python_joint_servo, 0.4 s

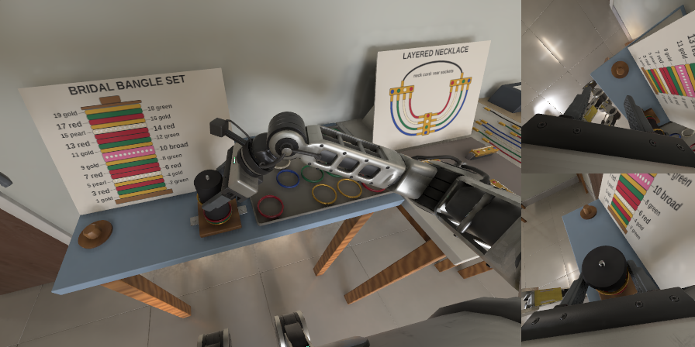R joints 51 32 -62 117 -112 62 -7, 391 37 107, 14 69 -71, 98 -20 0, 67. L joints 127 78 -112 115 -77 100 -98, 357 354 227, 0 0 -100, 70 -71 0, 60. Torso joints 382. Base. Head -11 48. Camera 117 -16 453, 65 -13 -75, -20 -98 0
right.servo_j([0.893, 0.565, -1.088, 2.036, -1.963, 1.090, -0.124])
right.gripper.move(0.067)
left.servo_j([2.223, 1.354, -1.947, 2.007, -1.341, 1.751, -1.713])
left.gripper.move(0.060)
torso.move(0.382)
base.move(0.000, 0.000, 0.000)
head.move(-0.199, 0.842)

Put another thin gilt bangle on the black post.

right.servo_j([0.798, 0.568, -1.138, 1.970, -2.031, 0.989, -0.203])
right.gripper.move(0.062)
